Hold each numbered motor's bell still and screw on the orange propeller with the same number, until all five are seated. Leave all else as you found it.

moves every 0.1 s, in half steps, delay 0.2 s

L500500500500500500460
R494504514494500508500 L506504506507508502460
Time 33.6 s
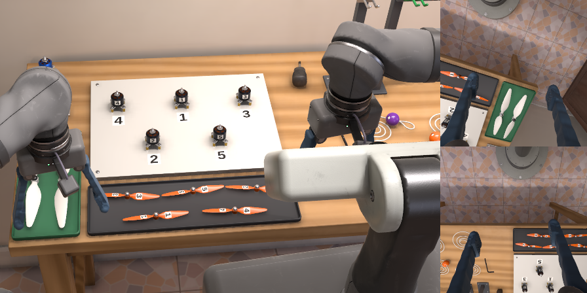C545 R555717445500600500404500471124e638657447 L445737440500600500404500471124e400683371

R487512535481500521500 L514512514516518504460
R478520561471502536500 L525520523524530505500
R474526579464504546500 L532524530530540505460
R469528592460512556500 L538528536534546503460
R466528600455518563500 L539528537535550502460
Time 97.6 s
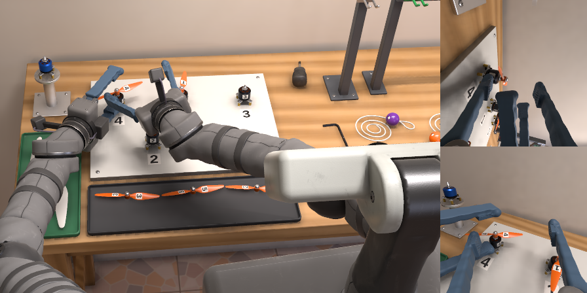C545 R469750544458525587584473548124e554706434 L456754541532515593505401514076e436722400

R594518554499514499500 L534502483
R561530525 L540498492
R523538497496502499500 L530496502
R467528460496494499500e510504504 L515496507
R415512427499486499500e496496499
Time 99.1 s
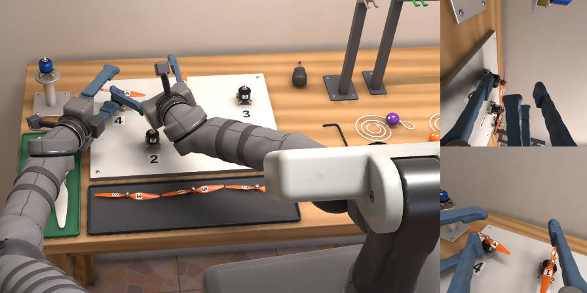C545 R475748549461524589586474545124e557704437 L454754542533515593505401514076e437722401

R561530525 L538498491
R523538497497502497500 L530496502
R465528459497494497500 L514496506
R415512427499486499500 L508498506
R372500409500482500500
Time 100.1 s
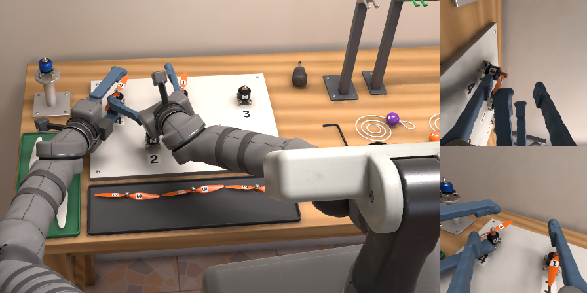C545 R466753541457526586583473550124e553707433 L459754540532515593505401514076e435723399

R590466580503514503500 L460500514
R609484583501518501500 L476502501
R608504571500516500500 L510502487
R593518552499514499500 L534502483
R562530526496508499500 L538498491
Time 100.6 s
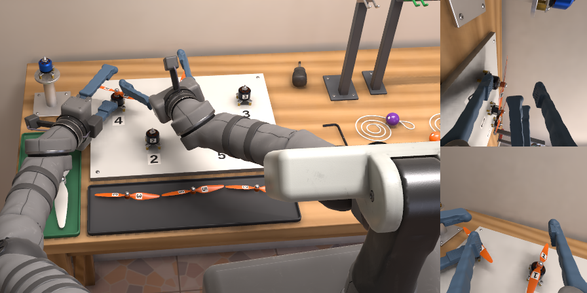C545 R478748551462524589586474544124e558705437 L454754542533515593505401514076e437722401

R524538499496502499500 L530496502
R467528460497494497500e508506503 L514496506
R413512425499486499500 L508498506
R372500409500480500500
R358496409500478500500
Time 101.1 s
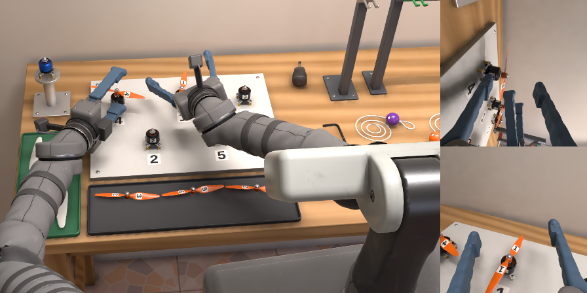C545 R486753554465526590587474541124e563706439 L459754540532515593505401514076e436723398

R392496435 L503498506
R447494471 L498498507
R512478521503504503500 L479498512
R556464560504510504500 L460498519
R590466580503514503500 L459500512
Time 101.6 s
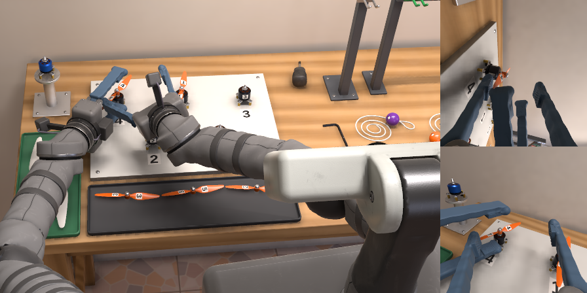C545 R466752541457526586583473550124e553706433 L459754540533515593505401514076e435723399

R609484583501516501500 L477502500
R611504571500516500500 L509502489
R593518552499514499500 L534502483
R561530525497508497500 L538500491
R523538497 L530496502
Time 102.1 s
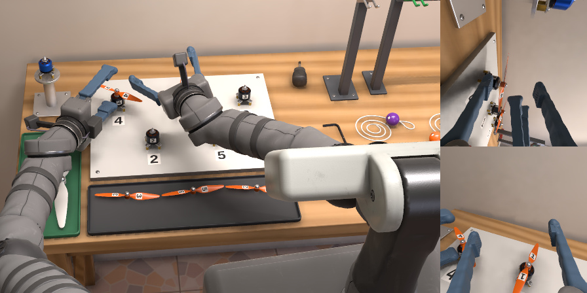C545 R482748554464524590587474542124e560705438 L454754541533515593505401514076e436722400

R467528460497494497500 L515496507
R413512428499486499500
R372498409500480500500
R358496409499478501500 L503498506
R392496435
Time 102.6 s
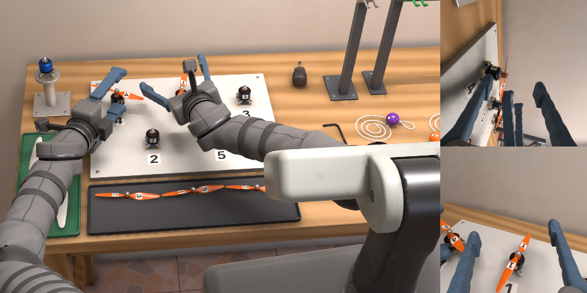C545 R484753552465526590587473542124e563707439 L459754540532515593505401514076e436723398

R447494471500492500500 L498498507
R512478521503502503500 L481498512
R557464559504510504500 L463498519
R590468580503516503500 L462500512
R609484583501518501500 L477500500
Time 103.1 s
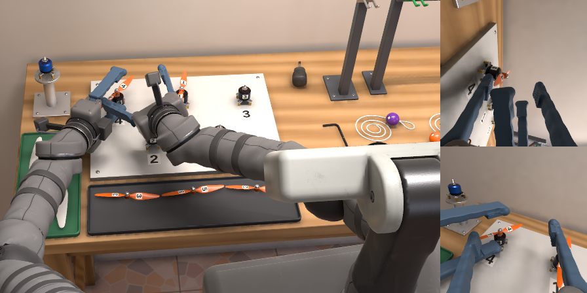C545 R467751542457525587583474549124e555706434 L457754541532515593505401515076e436722400

R608502571500516500500 L509502489
R595514555499514499500 L533502482
R562514532 L536502485
R532510516
hold
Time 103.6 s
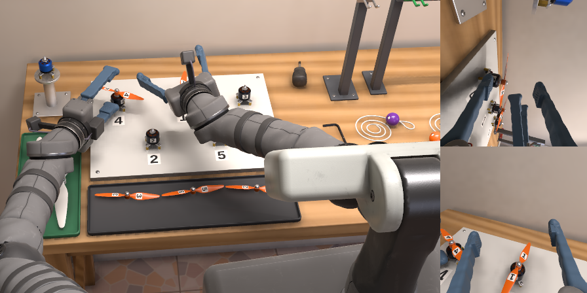C545 R486749556466524591588474540124e561705438 L456754541533514593505401514076e436723399

L501500499
hold
hold
R499516493499500499500 L503496506
R490528481497498497500 L507494510
R453526451497492497500e503502500 L508494511
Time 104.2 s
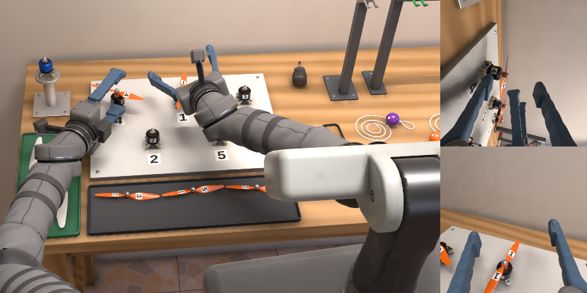C545 R490750558468525591589474538124e562706439 L458754539533514593505401513076e435724398

R410510425499484499500 L504496507
R371500408500480500500 L501496507501500499500
R358496409500478500500
R392496435
R448494472 L500496506
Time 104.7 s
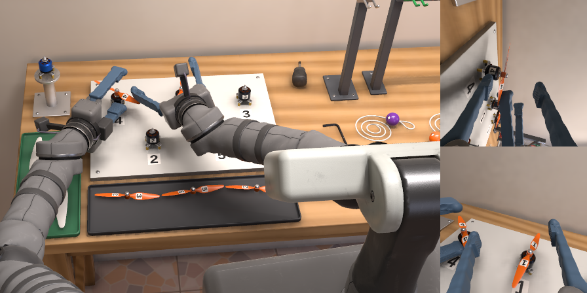C545 R478753548462526589585473545124e561706438 L459753540532515593505401514076e435723398

R512478521503502503500 L481496512
R556464560504510504500 L462498518
R590466580503514503500 L460498514
R609484583501516501500 L479500501
R611504571500516500500 L509500489
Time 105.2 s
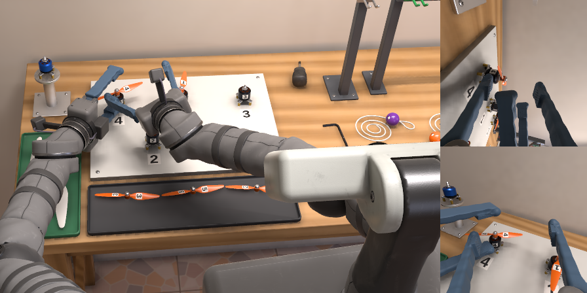C545 R469750544458525587584473548124e554705434 L456753541533515593504401514076e436722400

R593518552499514499500 L534502483
R561530525 L538500491
R523538497496502499500 L530498502
R467528460496494499500 L515496507
R413512428499486499500
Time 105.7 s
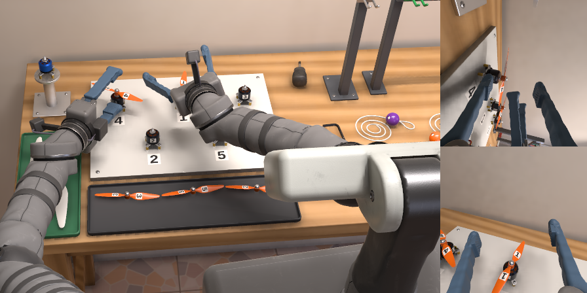C545 R488750557467525591588474539124e562705439 L457754540533514593504401513076e436724398

R372498409500480500500
R358494409500480500500
R393494436500484500500 L504498504
R447494471500492500500 L500498506
R512480521501502501500 L481498512
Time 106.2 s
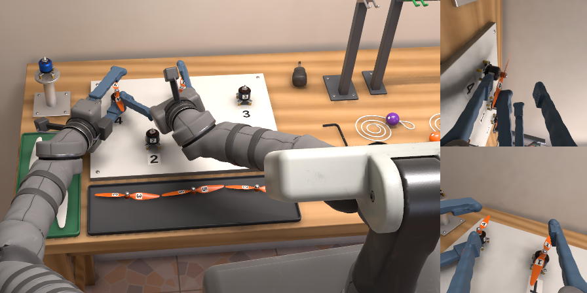C545 R469753543458526587583474548124e555707434 L459753540532515593504401514076e436723398

R556466557504510504500 L463498519
R588468579503516503500 L460500514
R609484583501518501500 L476502501
R608502571500516500500 L509502489
R594518554499514499500 L534502483
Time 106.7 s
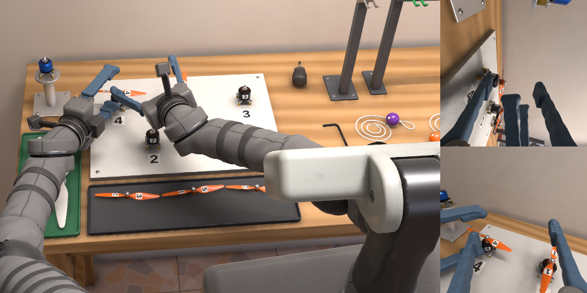C545 R473749547460524588585474546124e556705435 L454753542533515593504401514075e436722400

R562530526497508497500 L538498491
R523538497497502497500 L530496502
R467528460497494497500e508506503 L514496506
R413512428499486499500e496500499 L508498506
R372498409500480500500e463496480
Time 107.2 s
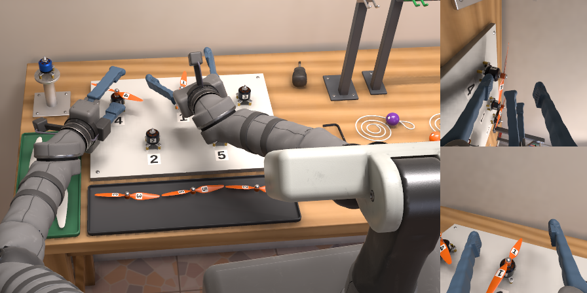C545 R489752557467526591588474539124e562706439 L458753540533514594504401513075e436724398

R358494409500478500500
R393494436 L503498506
R447494471 L498498507
R511480520503502503500 L480498514
R556466557504510504500 L460498519
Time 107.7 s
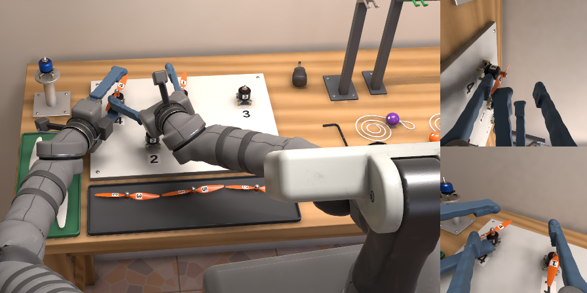C545 R467753541457526586583473549124e554706434 L459753540533515593504401514075e436723398

R590468580503514503500 L460500514
R609484583501518501500 L476502501
R609504572500516500500 L509502489
R594518554499514499500 L534502483
R562530526496508499500 L538500491
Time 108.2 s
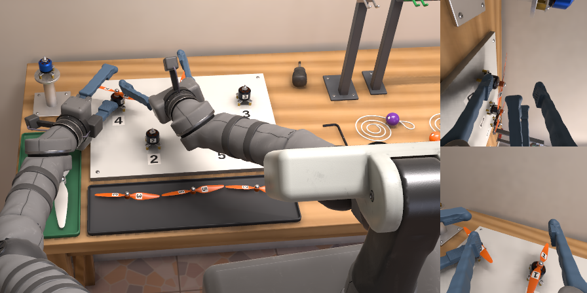C545 R480748553463524590587474542124e559705438 L454753542533514593504401514076e436722400

R524538499496502499500 L530496502
R467528460497494497500 L514496506
R413512428499486499500
R371498408500480500500
R357494408500480500500
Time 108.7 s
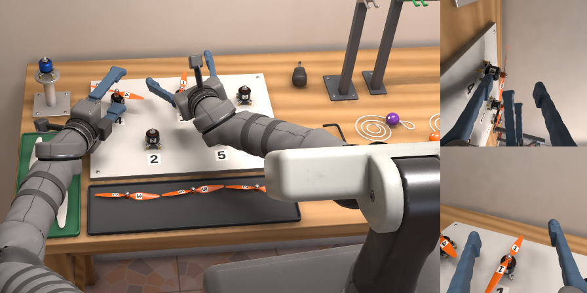C545 R488753555466526590588474540124e562707439 L459753540532514593504401514076e436724398

R392494435500484500500
R447494471501492501500 L498498507
R512480521503502503500 L480498514
R556466557503510503500 L460498519
R590468580503516503500 L457500514
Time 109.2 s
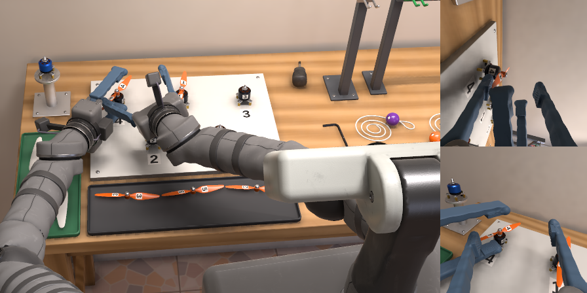C545 R466752541456526586583473550124e553707433 L459753540533515593504401514075e436723399

R609484583501518501500 L476502501503502500500
R609502572500516500500 L509502489
R594518554499512499500 L534502483
R562530526497508497500 L538498491
R523538497497502497500 L530496502
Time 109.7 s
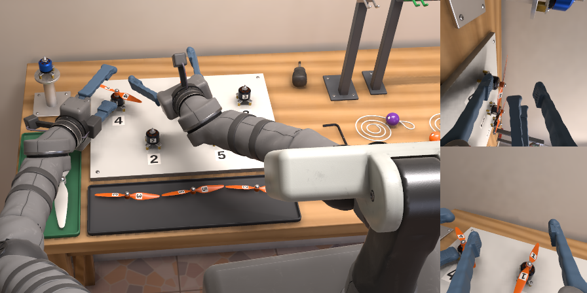C545 R482748554465524590587474541124e559705437 L454754541533514593504401513076e437722400

R467528460497494497500e507504502 L515496507
R413512428499486499500
R372500409500480500500 L506498506
R358494409500480500500
R393494436500486500500
